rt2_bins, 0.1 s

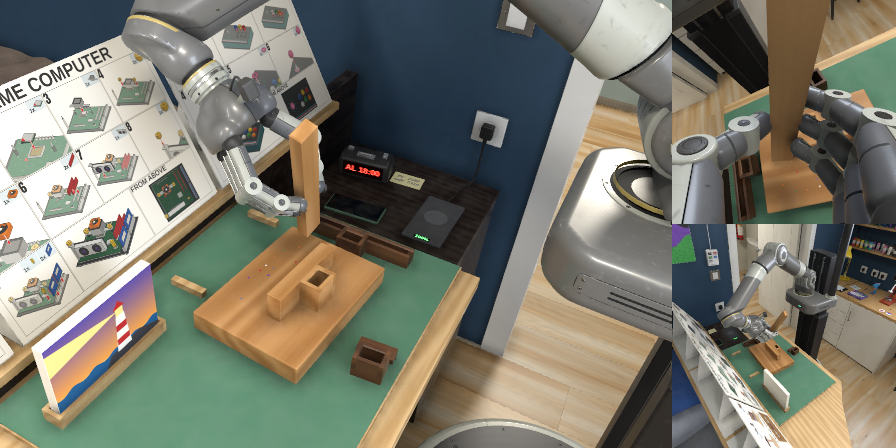R 483 194 216, -79 -2 -61, 27 89 -37, 24, tips 0 -23 175, 30 23 178, 0 24 178, -30 19 177. Base. Camera 128 803 709, 35 -71 -61, -87 -49 8

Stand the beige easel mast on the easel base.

0 123 130 127 139 136 132 240 128 128 128 128 128 128 128 128 128 128 128 128 128 128 128
